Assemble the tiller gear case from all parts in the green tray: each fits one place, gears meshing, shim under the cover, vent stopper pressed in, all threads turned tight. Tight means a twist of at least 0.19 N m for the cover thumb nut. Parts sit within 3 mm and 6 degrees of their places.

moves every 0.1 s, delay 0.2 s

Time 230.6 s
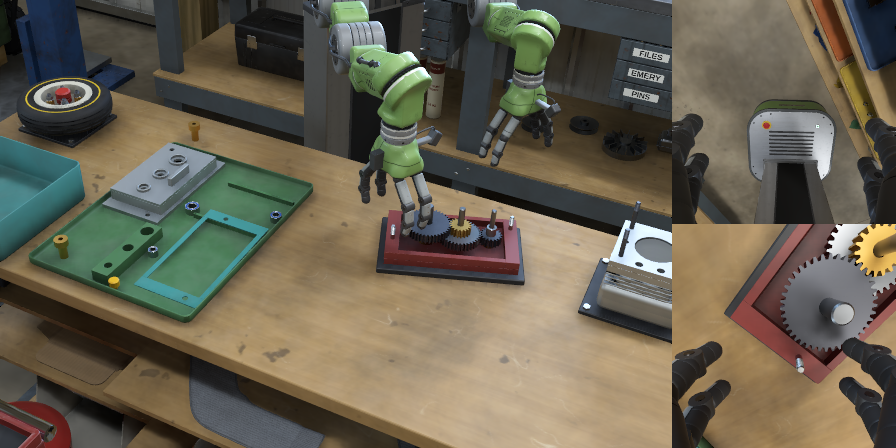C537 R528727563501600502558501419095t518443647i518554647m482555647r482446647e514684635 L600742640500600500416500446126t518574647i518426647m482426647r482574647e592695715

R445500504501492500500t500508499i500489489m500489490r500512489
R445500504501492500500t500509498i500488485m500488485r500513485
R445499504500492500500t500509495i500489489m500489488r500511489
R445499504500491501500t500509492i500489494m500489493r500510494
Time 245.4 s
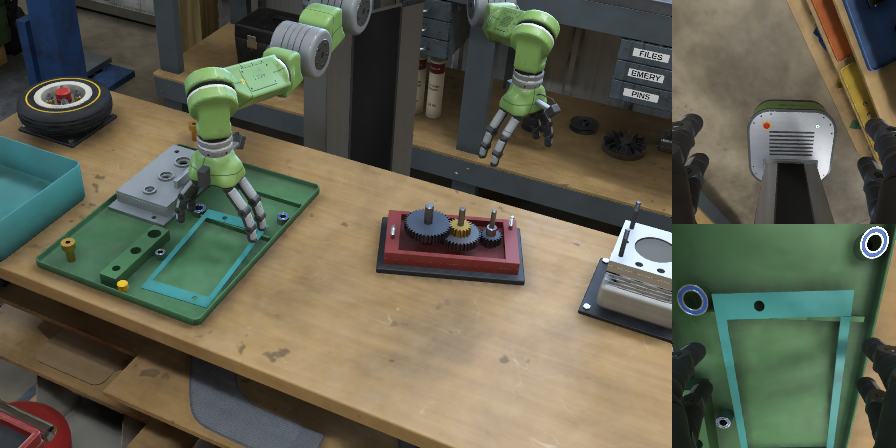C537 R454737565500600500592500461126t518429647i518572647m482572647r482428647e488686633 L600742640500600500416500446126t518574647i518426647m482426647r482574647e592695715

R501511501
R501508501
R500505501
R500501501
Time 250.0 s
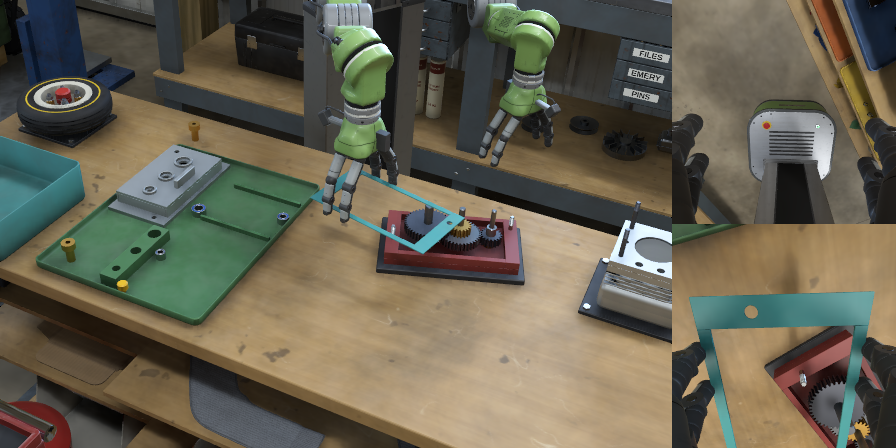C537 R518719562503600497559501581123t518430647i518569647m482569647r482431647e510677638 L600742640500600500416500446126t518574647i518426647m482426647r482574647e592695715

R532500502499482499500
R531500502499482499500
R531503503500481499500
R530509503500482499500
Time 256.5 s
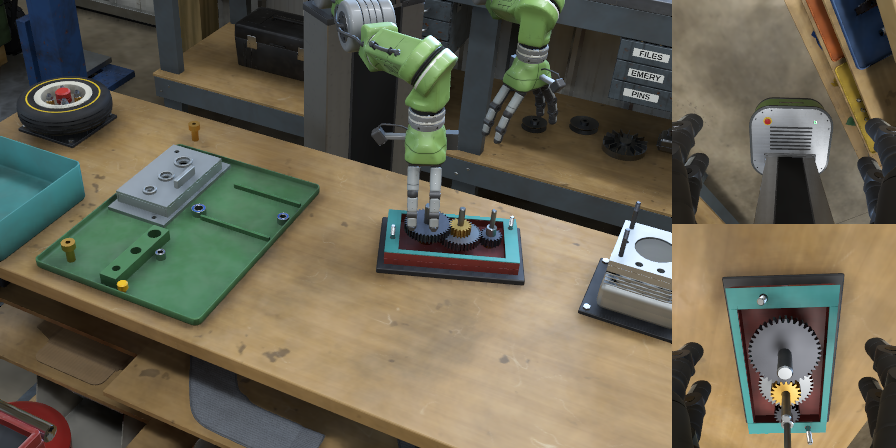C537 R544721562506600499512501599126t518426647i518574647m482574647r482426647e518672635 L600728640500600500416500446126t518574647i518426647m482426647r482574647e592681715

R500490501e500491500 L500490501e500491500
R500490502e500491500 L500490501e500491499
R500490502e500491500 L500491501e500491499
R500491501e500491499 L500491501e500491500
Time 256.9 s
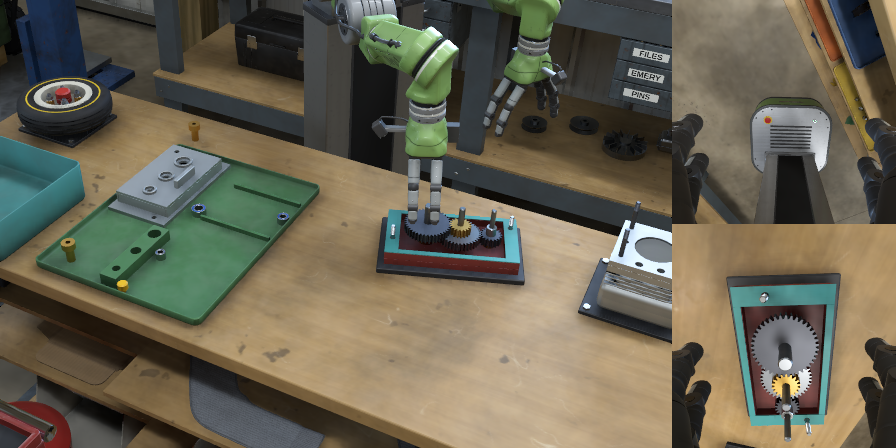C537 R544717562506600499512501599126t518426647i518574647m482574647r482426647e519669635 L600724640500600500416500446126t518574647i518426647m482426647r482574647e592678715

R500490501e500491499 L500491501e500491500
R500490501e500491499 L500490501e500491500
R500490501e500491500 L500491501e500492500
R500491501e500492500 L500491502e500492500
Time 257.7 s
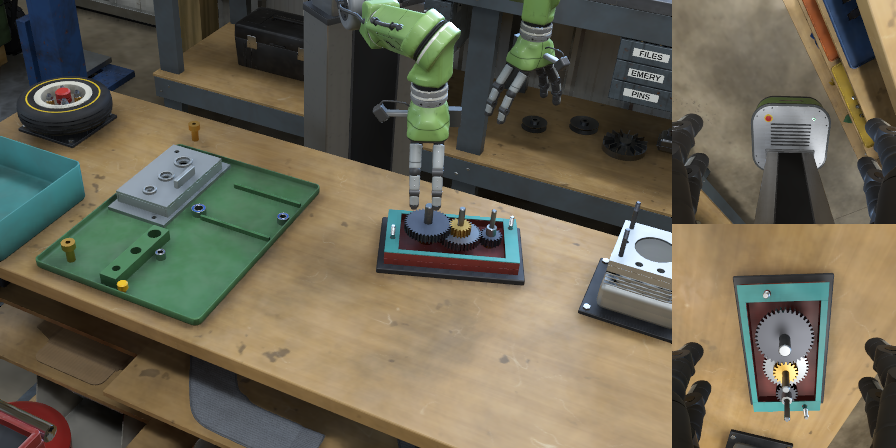C537 R544710562506600499512501599126t518426647i518574647m482574647r482426647e519661635 L600717640500600500416500446126t518574647i518426647m482426647r482574647e592670715

hold
hold
R498499502500501500500i500499500
R490499504500504500500t500505500i500495500m500495500r500505500
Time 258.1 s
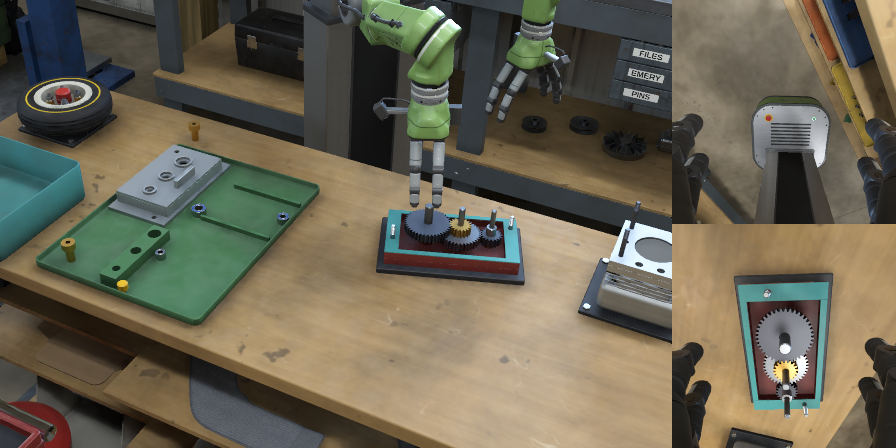C537 R544709562506600499512501599126t518426647i518574647m482574647r482426647e519660635 L600716640500600500416500446126t518574647i518426647m482426647r482574647e592669715

R481499507500508501500
R472499510500512501500t500504500i500496500
R466499512500515500500i500496501m500497501r500502501
R461499513500518500500t500507502i500488503m500489503r500511503
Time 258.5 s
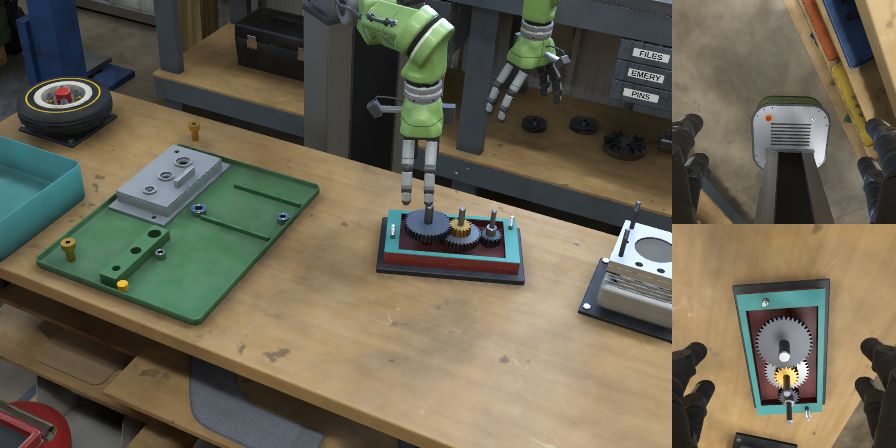C537 R540709563505600498518501598123t518430647i518570647m482569647r482431647e517660637 L600716640500600500416500446126t518574647i518426647m482426647r482574647e592669715

R458499513500519501500t501500500i500498500m500498500r500502500
R457500510501519501500t500506502i500490502m500490502r500510502 L500499501
R458500506501519501500t500497499i500506498m500506498r500494498
R457500502501519501500
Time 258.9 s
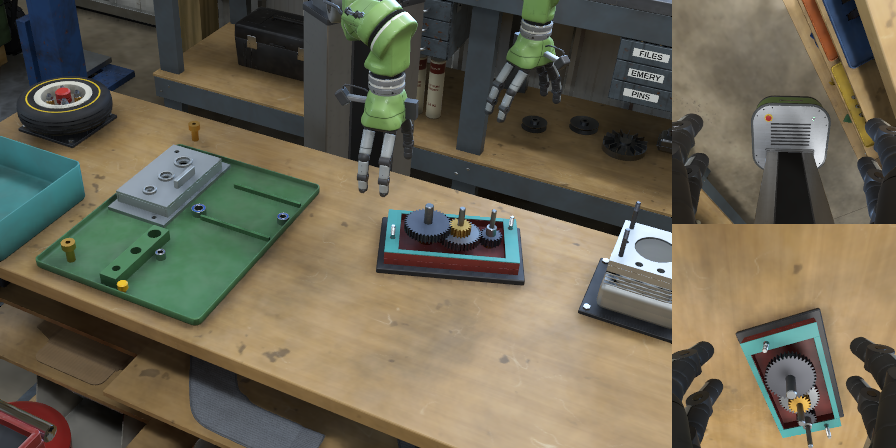C537 R527709567505600497538501593112t518435648i518563648m482563649r482436649e511663645 L600716640500600500416500446126t518574647i518426647m482426647r482574647e592669715

R456499500501520501500t500496498
R455499502501520501500
R454499503501519501500r500499499
R453499506500519501500
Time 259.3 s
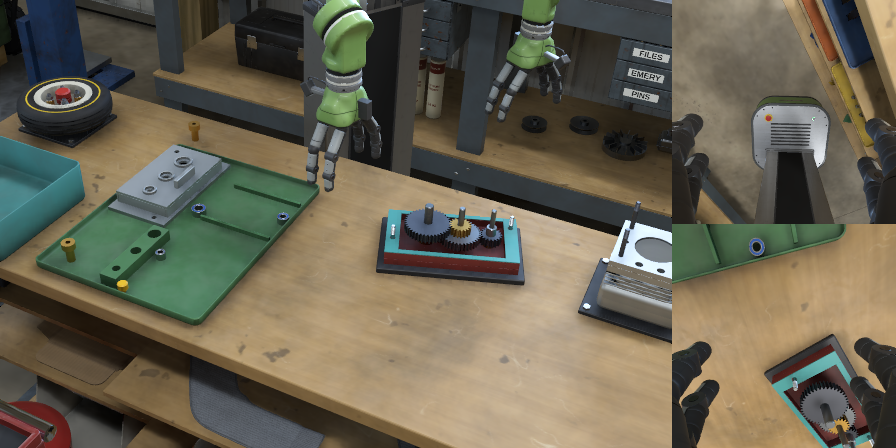C537 R507709570503600497565500576118t518432647i518566647m482567647r482433647e507664647 L600716640500600500416500446126t518574647i518426647m482426647r482574647e592669715

R452499508500519501500
R452499511501519501500
R452499513501519501500
R453499516500519501500
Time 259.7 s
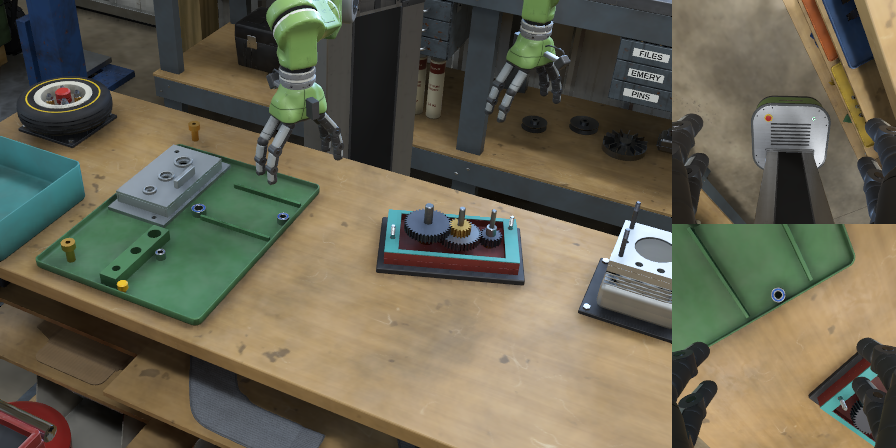C537 R489709572502600497581500558120t518432646i518567647m482568647r482432647e502664647 L600716640500600500416500446126t518574647i518426647m482426647r482574647e592669715

R454499518500519501500
R455499521501520501500e490498505
R456499523501520501500e490497505
R458499525501519501500e490499506
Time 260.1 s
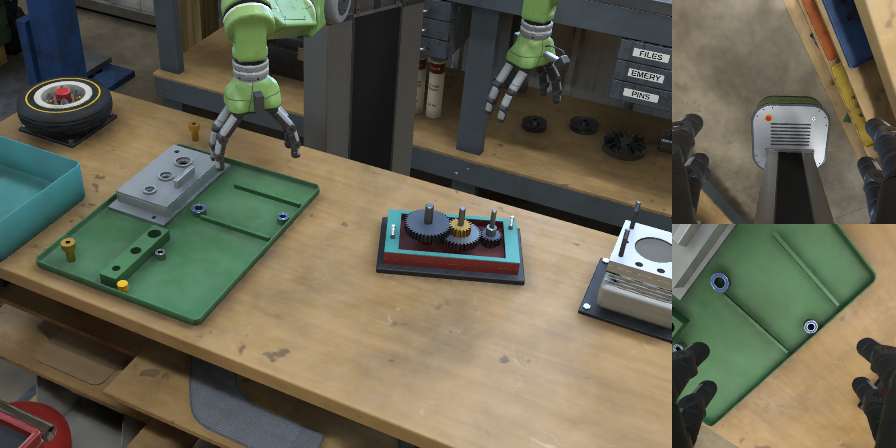C537 R467709579501600497595500530120t518432646i518567647m482568647r482432646e497665649 L600716640500600500416500446126t518574647i518426647m482426647r482574647e592669715

R460499526501519501500e491501505
R462500527501519501500e491501506
R465502528501519501500e492502507
R467508529501519500500e493504507
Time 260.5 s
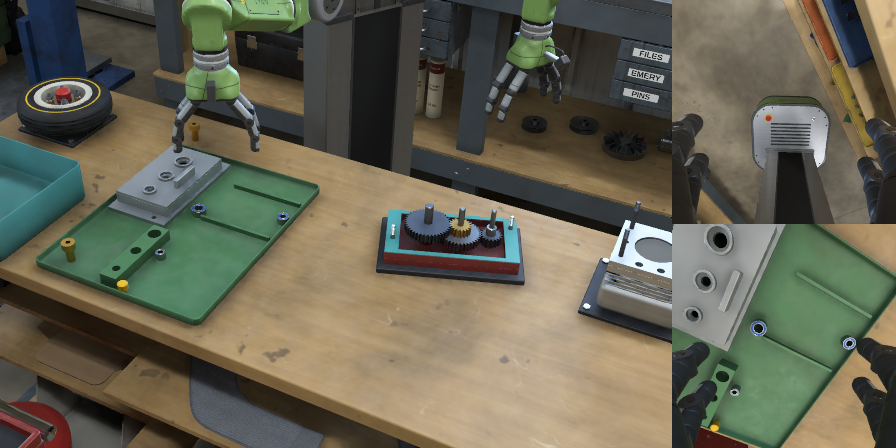C537 R450709589500600498600500502120t518432646i518567647m482568647r482432646e493664651 L600716640500600500416500446126t518574647i518426647m482426647r482574647e592669715

R469515529501519500500
R468525525501518500500
R468532518501517501500
R475535512500513501500
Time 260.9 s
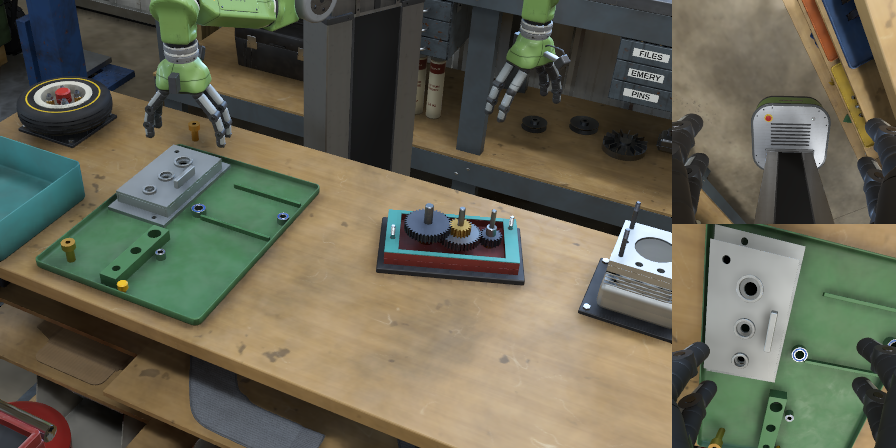C537 R437711599500600499598499478120t518432646i518567647m482568647r482432646e489666654 L600716640500600500416500446126t518574647i518426647m482426647r482574647e592669715

R484532507500508501500
R493524504
R498516502499501501500
R500508501
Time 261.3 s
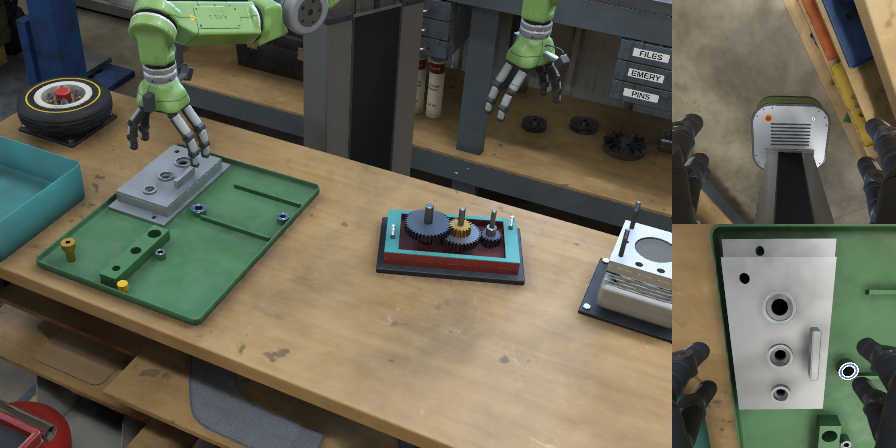C537 R425726607501600500590499457120t518432646i518567647m482568647r482432646e485672654 L600716640500600500416500446126t518574647i518426647m482426647r482574647e592669715

hold
hold
hold
hold
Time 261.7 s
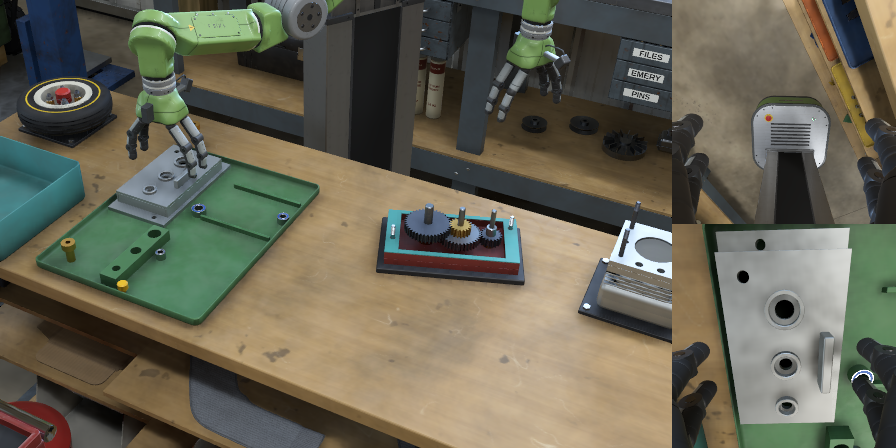C537 R424731607500600500590500456120t518432646i518567647m482568647r482432646e485674654 L600716640500600500416500446126t518574647i518426647m482426647r482574647e592669715

R501499501
hold
R502499501
hold
hold
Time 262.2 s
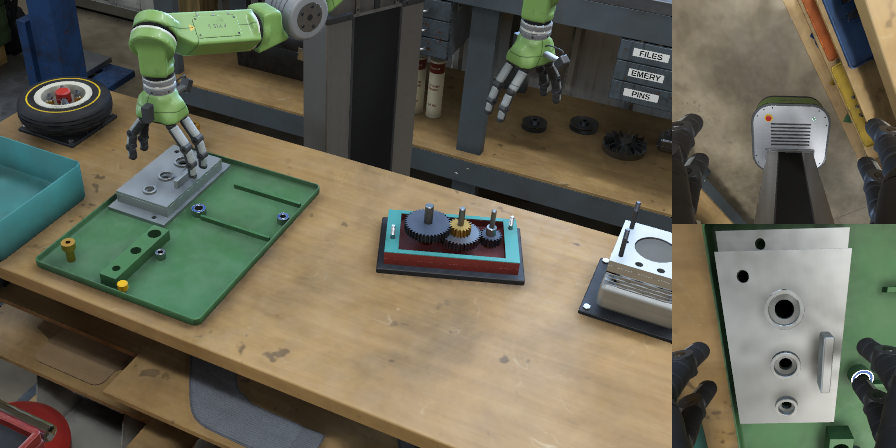C537 R425731607500600500590500456120t518432646i518567647m482568647r482432646e485674655 L600716640500600500416500446126t518574647i518426647m482426647r482574647e592669715

hold
R500506501
R500513501
R500517501
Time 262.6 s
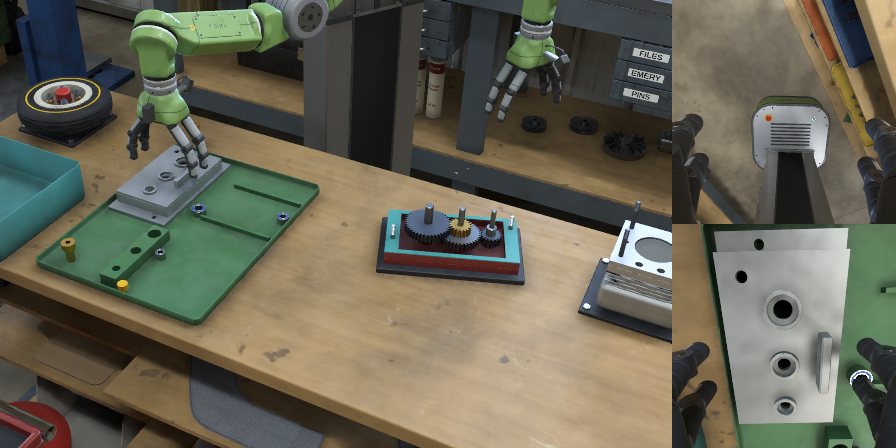C537 R425731607500600500590500456120t518432646i518567647m482568647r482432646e486674655 L600716640500600500416500446126t518574647i518426647m482426647r482574647e592669715

R500516501500500500500
R501514502
R501511501
R500508501
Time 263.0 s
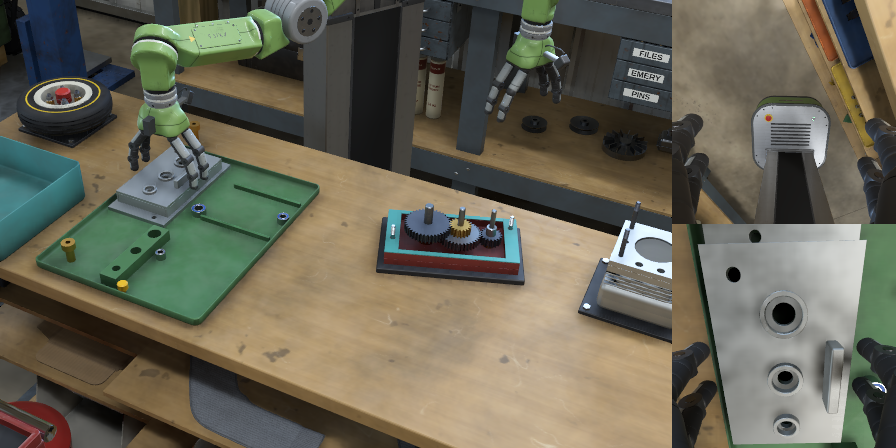C537 R425738607500600500590500456120t518432646i518567647m482568647r482432646e485676654 L600716640500600500416500446126t518574647i518426647m482426647r482574647e592669715

R500506501
hold
hold
hold
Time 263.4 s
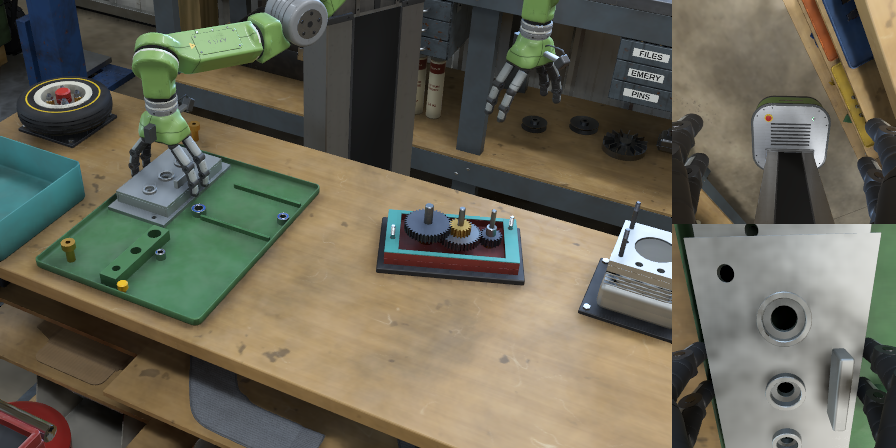C537 R425742607500600500590500456120t518432646i518567647m482568647r482432646e485678654 L600716640500600500416500446126t518574647i518426647m482426647r482574647e592669715

Rt500507500i500495500m500495500r500506500
Rt500511500i500490500m500490500r500511500
Rt500508501i500489502m500490502r500511502
Rt500520503i500468503m500469503r500531503
Rt500535501i500447498m500448498r500551498
Rt500539500i500442495m500442496r500557495
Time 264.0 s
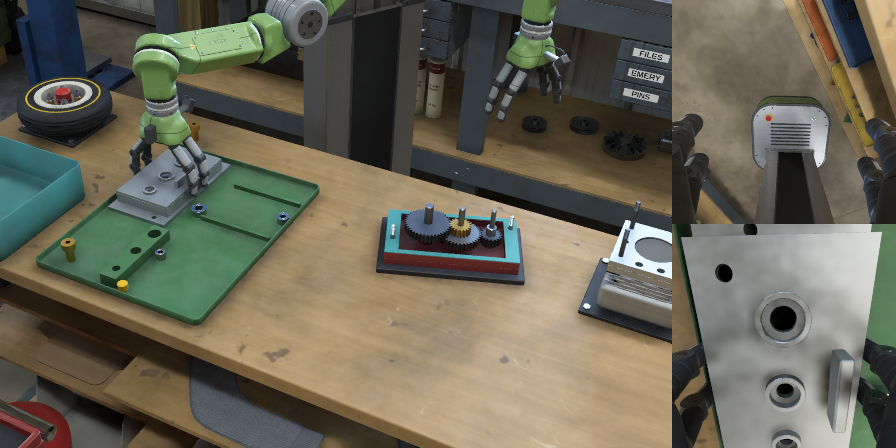C537 R425742607500600500590500456112t518437646i518565646m482565646r482436646e485678654 L600716640500600500416500446126t518574647i518426647m482426647r482574647e592669715

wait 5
R500500502
hold
hold
R500498502
R500496502
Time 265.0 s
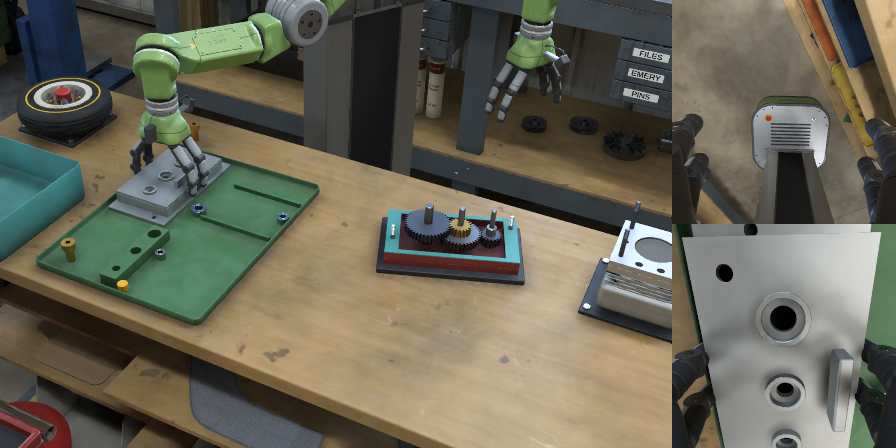C537 R425742607500600500590500456109t518438647i518563647m482563647r482438647e485678654 L600716640500600500416500446126t518574647i518426647m482426647r482574647e592669715

R500492501
R500488501
R499484501
R500483501
R501478500
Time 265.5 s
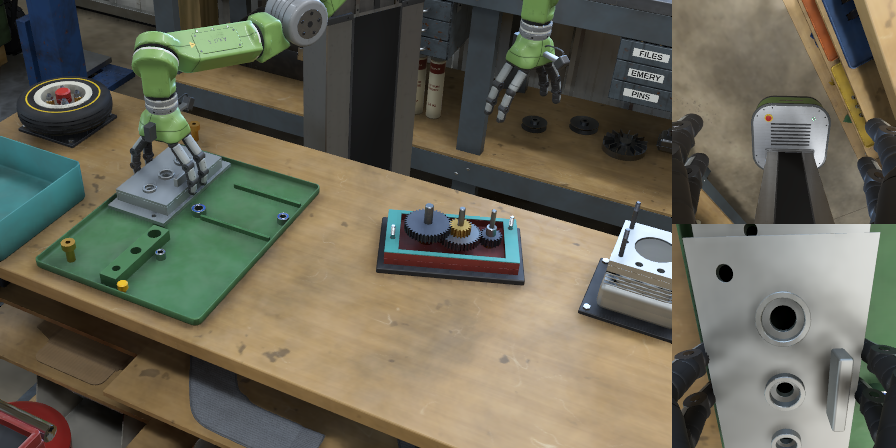C537 R425740607500600500590500456109t518438647i518563647m482563647r482438647e486677655 L600716640500600500416500446126t518574647i518426647m482426647r482574647e592669715

R501474500
R503471500500499500500
R508468499500497500500
R517463495500493500500
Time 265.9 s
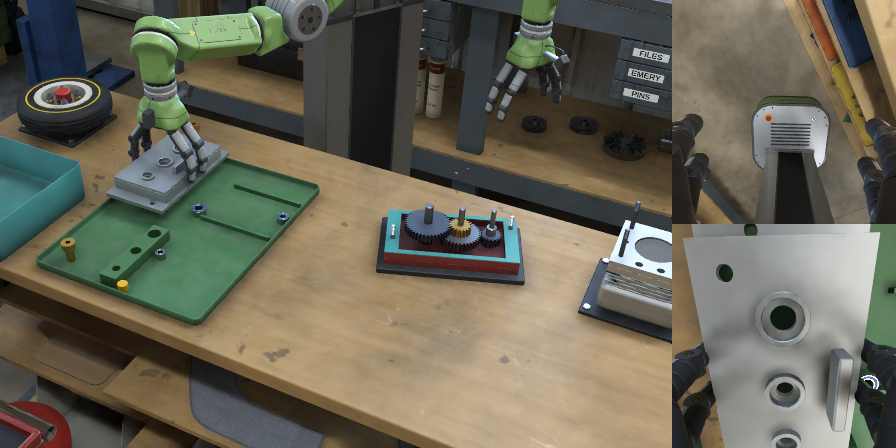C537 R425733607500600500590500456109t518438647i518563647m482563647r482438647e486675655 L600716640500600500416500446126t518574647i518426647m482426647r482574647e592669715

R527461491500489499500
R533466483500485499500
R534474476500482500500
R536484472501481500500e508489492
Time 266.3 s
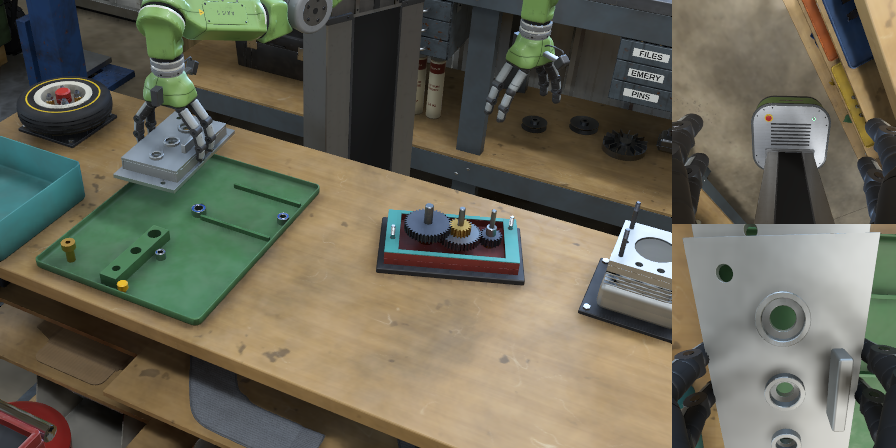C537 R431719604500600500593500464109t518438647i518563647m482563647r482438647e488670655 L600716640500600500416500446126t518574647i518426647m482426647r482574647e592669715

R537491472500481499500e508491492 Le500499500
R539496473500481499500e509495493
R542497475500482499500e510498494 Le500501500
R546497477499482499500e511499494
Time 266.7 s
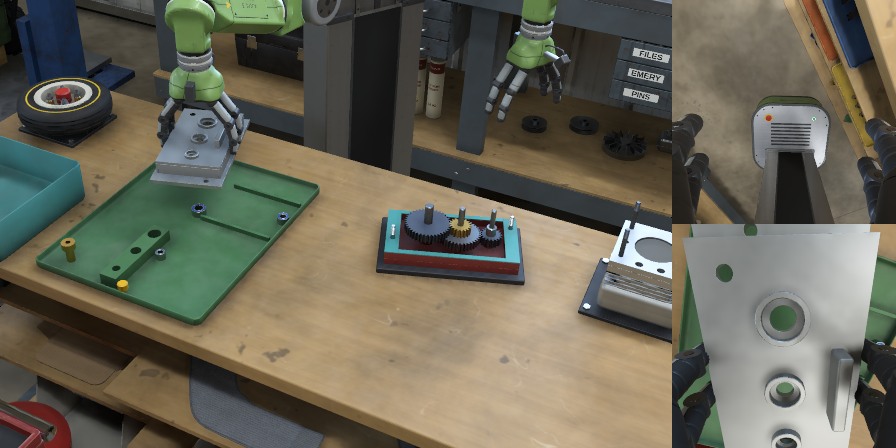C537 R445712593499600500600501490109t518438647i518563647m482563647r482438647e492666652 L600716640500600500416500446126t518574647i518426647m482426647r482574647e592668715

R548496479499481499500e512499495 Le500501500
R549496481499481500500e512499495
R550496483499482500500e512498495 Le500501499
R551497486500482499500e512500496
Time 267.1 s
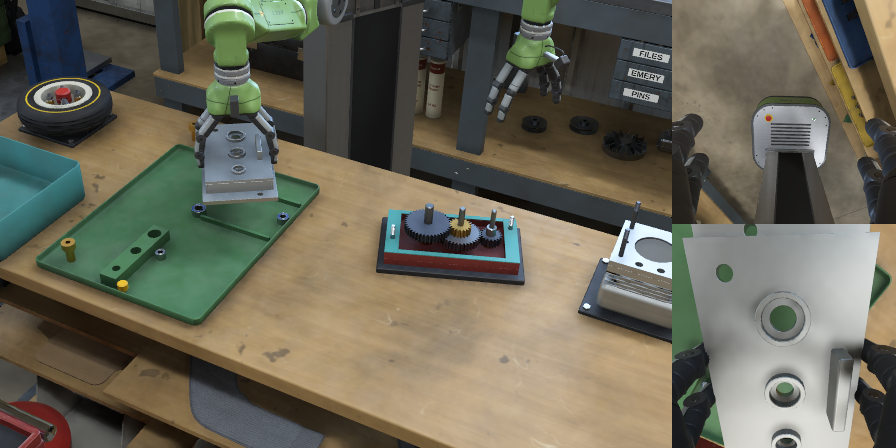C537 R463713582500600500599500517109t518438647i518563647m482563647r482438647e497666649 L600716640500600500416500446126t518574647i518426647m482426647r482574647e592669715

R552497489500482499500e512499497
R552497492500481499500e512498498 Le500501500
R551497495499481499500e512499499
R551497498499482499500e512499500
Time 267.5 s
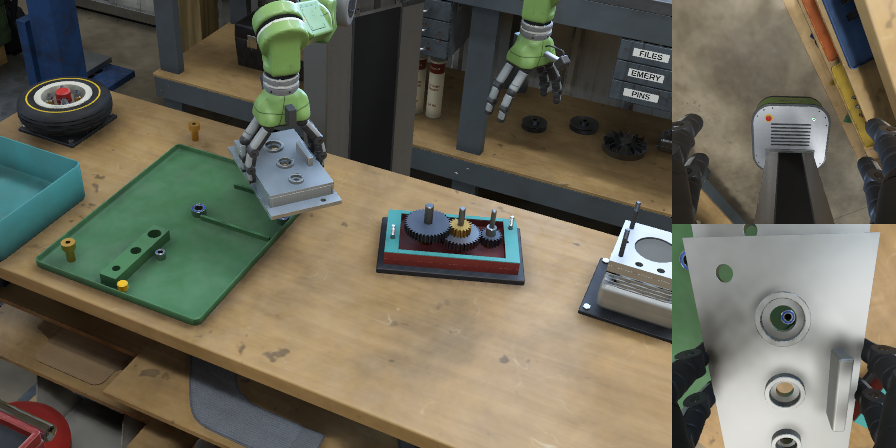C537 R484712574499600501590500543109t518438647i518563647m482563647r482438647e502666648 L600716640500600500416500446126t518574647i518426647m482426647r482574647e592669715

R550497501500482499500e512498500 Le500500499
R548496503500482499500e511499500
R546497504500481499500e511498500 Le500502499
R544497502500481499500e511497497
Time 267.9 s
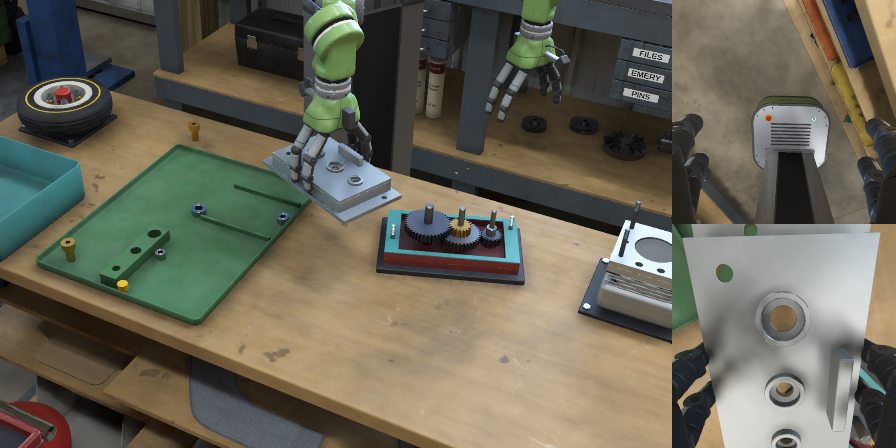C537 R503712572499600500578500563109t518438647i518563647m482563647r482438647e507665647 L600716640500600500416500446126t518574647i518426647m482426647r482574647e592669715

R544497499500482499500e512497492
R544496493499482499500e514496486
R545496489499482500500e516495482
R545497487500482500500e518493479
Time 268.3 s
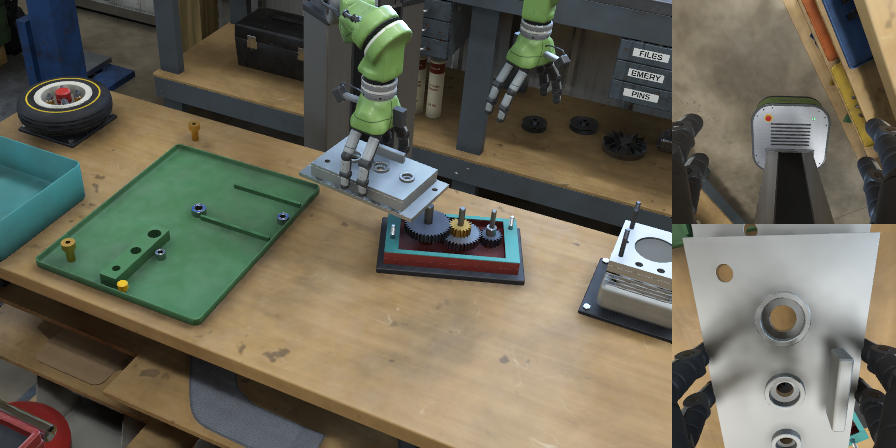C537 R522712571500600501558500582109t518438647i518563647m482563647r482438647e512664646 L600716640500600500416500446126t518574647i518426647m482426647r482574647e592670715

R545497487500482499500e519494478 Le500496500
R545500487499481499500e520495479
R543505488499482499500e521495480
R532514492499487499500e516500485
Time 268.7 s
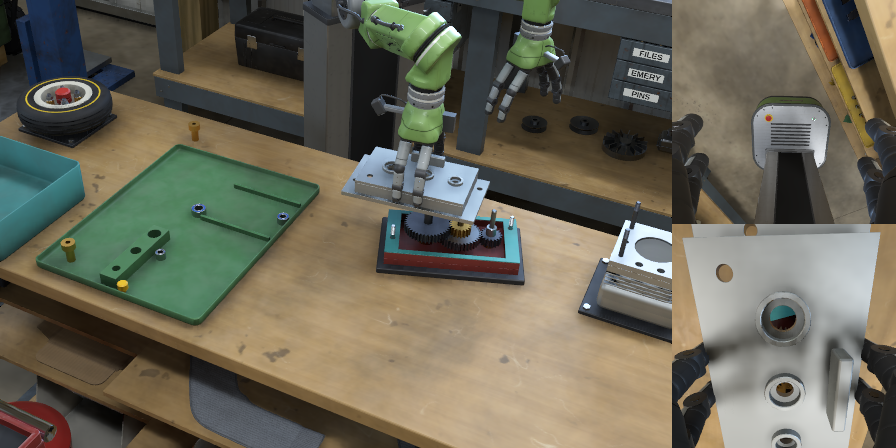C537 R543713565499600501532499595109t518438647i518563647m482563647r482438647e519662637 L600716640500600500416500446126t518574647i518426647m482426647r482574647e592669715

R519520495499492499500
R508519499
R501512500
R498505501
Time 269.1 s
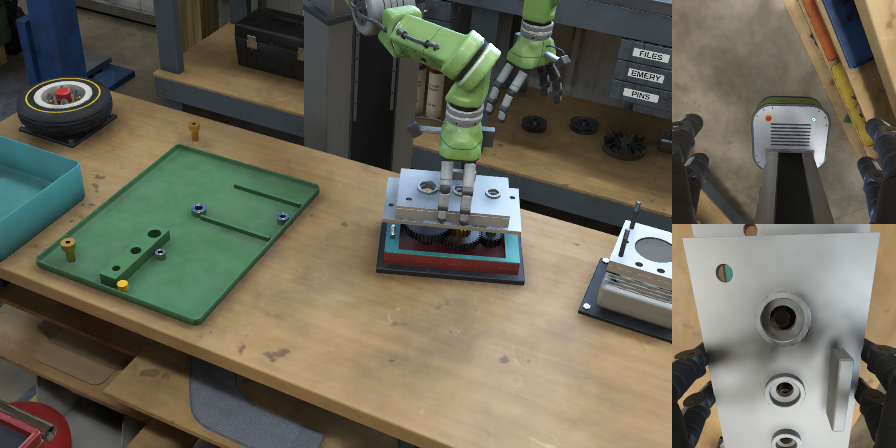C537 R556718561499600501513499599109t518438647i518563647m482563648r482438647e526662631 L600716640500600500416500446126t518574647i518426647m482426647r482574647e592670715

hold
hold
hold
R501500501
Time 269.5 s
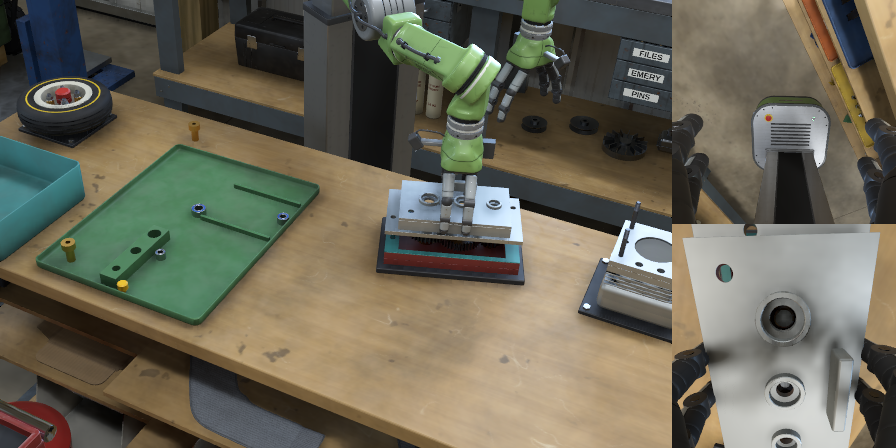C537 R557723560500600500511500599109t518438647i518563647m482563648r482438647e526664631 L600716640500600500416500446126t518574647i518426647m482426647r482574647e592670715

R501502501
R501502501
R500501501
R500500501
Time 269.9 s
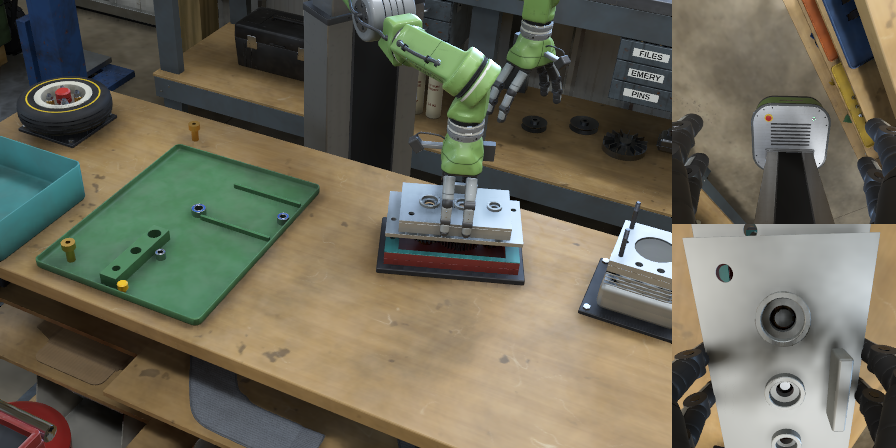C537 R558725560500600500511500599109t518438647i518563647m482563648r482438647e526665631 L600716640500600500416500446126t518574647i518426647m482426647r482574647e592670715

R500500501
R500498501
hold
hold
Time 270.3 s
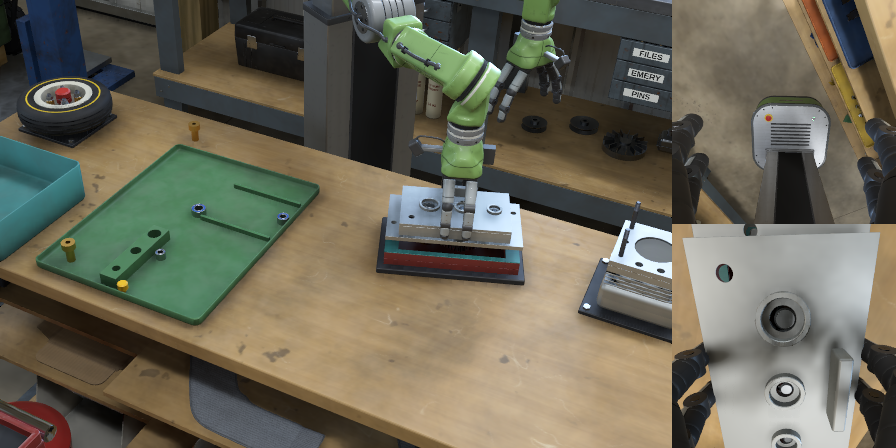C537 R558726560500600500511500599109t518438647i518563647m482563648r482438647e526665631 L600716640500600500416500446126t518574647i518426647m482426647r482574647e592670715

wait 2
R499496502
hold
R500496502500500501500
R500497502
Rt500537499i500442494
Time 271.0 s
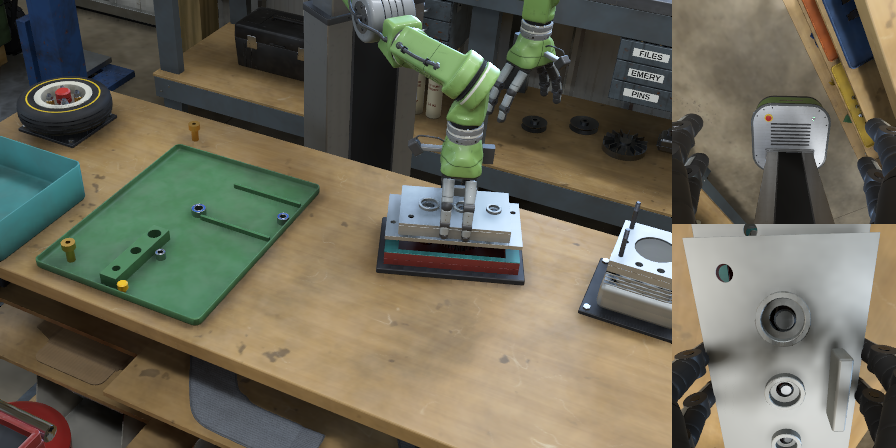C537 R557726560500600500511500599109t518438647i518563647m482563648r482438647e526665631 L600716640500600500416500446126t518574647i518426647m482426647r482574647e592670715

hold
R500498501
R500500501
R500501501
R500501501
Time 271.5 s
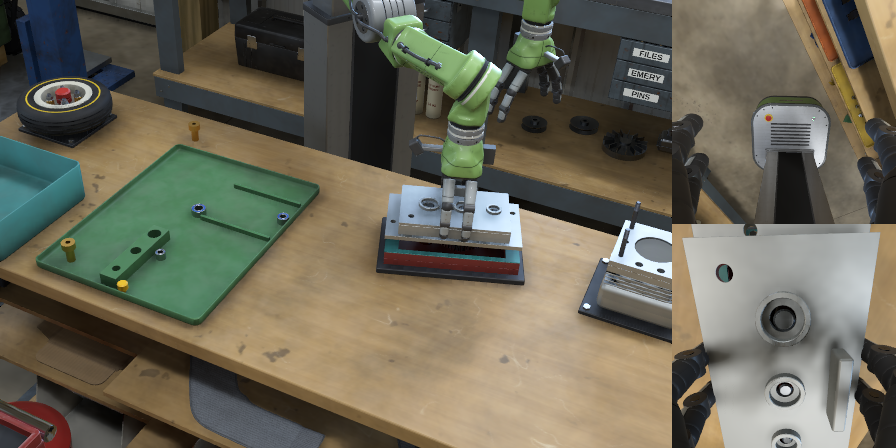C537 R558726560499600500511500599109t518438647i518563647m482563648r482438647e526665631 L600716640500600500416500446126t518574647i518426647m482426647r482574647e592670715

R500499501
hold
hold
R500501502
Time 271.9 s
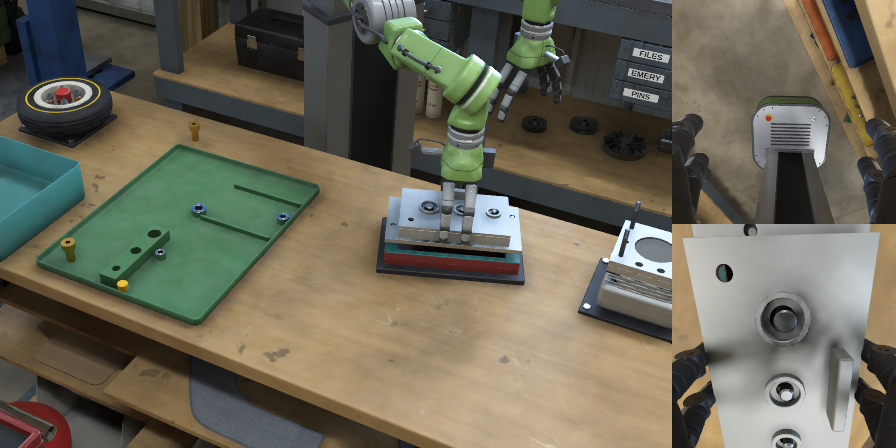C537 R558728560499600500511500599109t518438647i518563647m482563648r482438647e526666630 L600716640500600500416500446126t518574647i518426647m482426647r482574647e592670715

R500505502
R500507502
R500505501
R499503501
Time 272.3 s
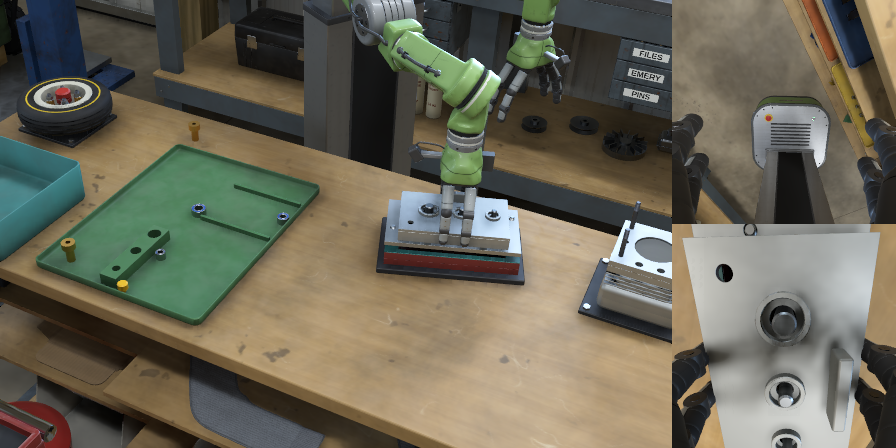C537 R558730560499600500511500599109t518438647i518563647m482563648r482438647e526666631 L600716640500600500416500446126t518574647i518426647m482426647r482574647e592670715

R499503502t500528501i500455500m500457500r500543500
R500501502t500509501i500485502m500485502r500515502
Rt500499500i500501500m500501500r500499500
Rt500499500i500501500m500501500r500499500
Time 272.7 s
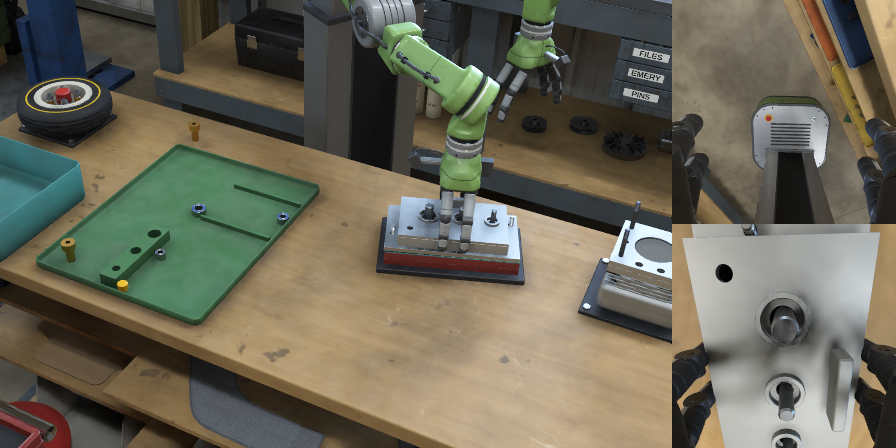C537 R557733560499600500511500599110t518438647i518563647m482563647r482438647e526667631 L600716640500600500416500446126t518574647i518426647m482426647r482574647e592670715

Rt500499500i500502500m500502500r500499500
Rt500499500i500502500r500499500
Rt500494500i500505500m500505500r500495500
Rm500506500r500494500
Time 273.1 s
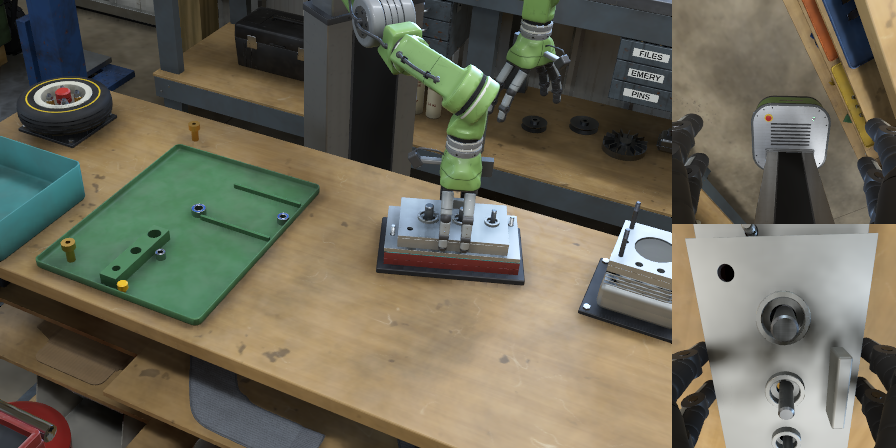C537 R558732560499600500511500599115t518435647i518566647m482566647r482435647e526667630 L600716640500600500416500446126t518574647i518426647m482426647r482574647e592670715

Ri500502500m500504500r500496500
Rm500500499r500499500
Rt500501500m500498500
Rt500501500
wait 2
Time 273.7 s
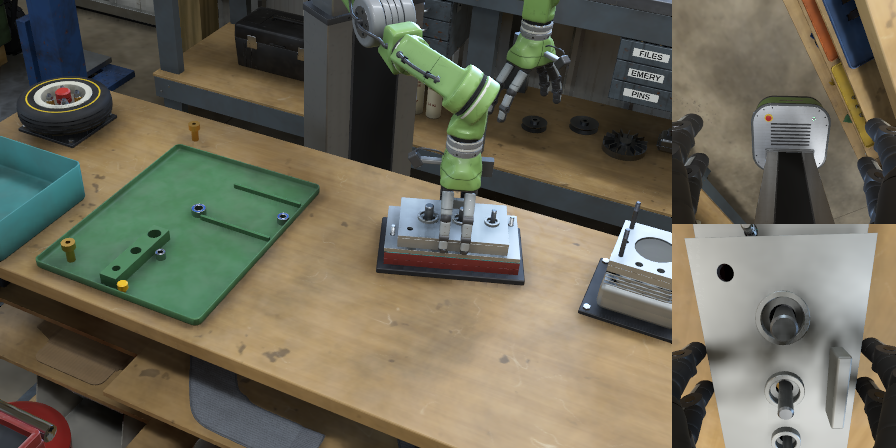C537 R558732560499600500511500599124t518430647i518570647m482570647r482430647e526667630 L600716640500600500416500446126t518574647i518426647m482426647r482574647e592670715

R499491501
R498482501
R493476500
R485477499500501500500
R470484497500503500500
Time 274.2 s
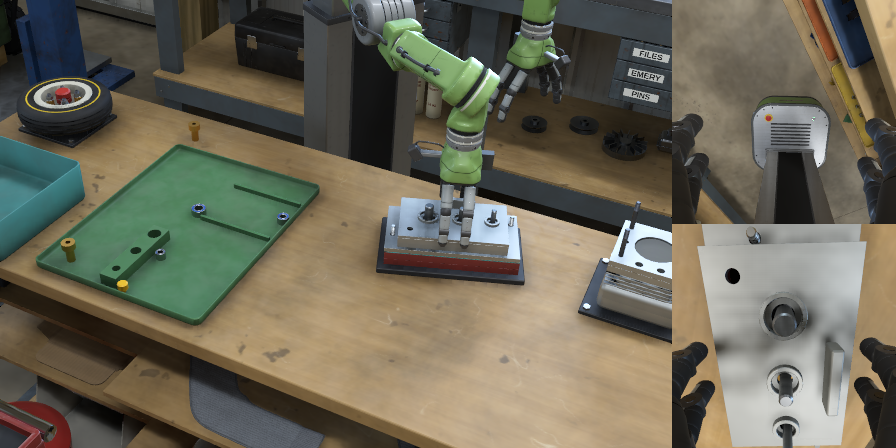C537 R557729560499600500511500599124t518430647i518570647m482570647r482430647e526666631 L600716640500600500416500446126t518574647i518426647m482426647r482574647e592670715

R456492497500504500500t500502500i500498500m500498500r500502500
R446497495500504500500t500508500i500492500m500492500r500508500
R443499495501504500500t500511500i500489500m500489500r500511500
R443500494501505500500t500510500i500489500m500489500r500511500
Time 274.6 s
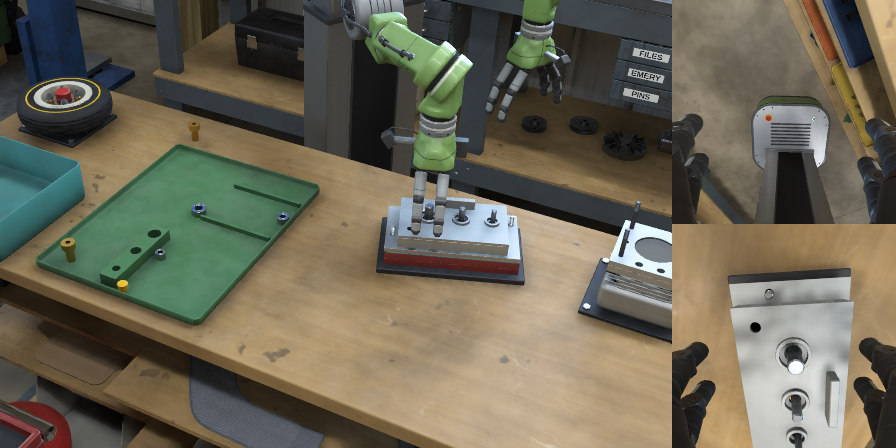C537 R546722559500600499515501599123t518431647i518569647m482569647r482430647e521665632 L600716640500600500416500446126t518574647i518426647m482426647r482574647e592670715

R444500494500505501500t500507500i500489500m500490500r500511500
R444499495500504501500t500505500i500489500m500490500r500511500
R443499495500504501500t500505500i500489500m500489500r500511500e482495497
R443499495500505501500t500506500i500489500m500490500r500511500e482494495
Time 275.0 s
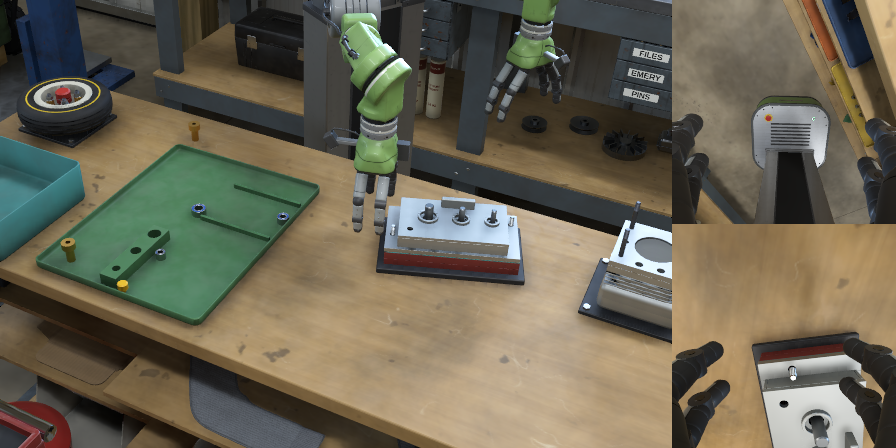C537 R522722557501600500521500598097t518443647i518556647m482556647r482443647e512665633 L600716640500600500416500446126t518574647i518426647m482426647r482574647e592670715

R443499495499505501500t500507500i500489500m500489500r500511500
R444500495500504501500t500508500i500489500m500489500r500511500
R444499494500504501500t500508500i500488500m500489500r500512500
R444498494500505500500t500509500i500488500m500488500r500512500
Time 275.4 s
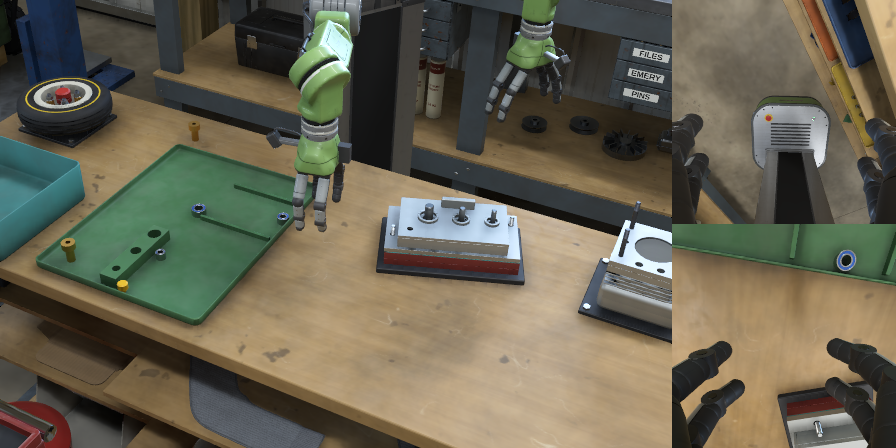C537 R495722555500600500528500596074t518451647i518541647m482542647r482458647e504664632 L600716640500600500416500446126t518574647i518426647m482426647r482574647e592669715

R443498495499505500500t500508500i500488500m500488500r500512500
R443499495499504501500t500511500i500487500m500487500r500513500
R444499496500504501500t500512500i500494500m500489500r500506500
R444498495500505501500t500513500i500494500m500494500r500506500
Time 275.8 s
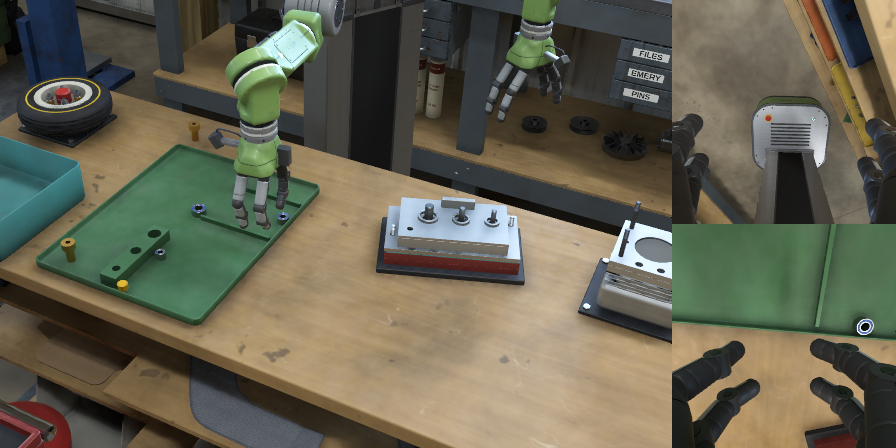C537 R471722553501600500534499594050t518462647i518527647m482529647r482472647e495662627 L600716640500600500416500446126t518574647i518426647m482426647r482574647e592669715

R444499495499505501500t500513499m500496499r500504499
R444504495499504501500t500508498i500486496m500487496r500515496
R448510495499504501500t500502500i500498500m500498500r500502500
R460518496499503501500t500503499i500495498m500496499r500504499
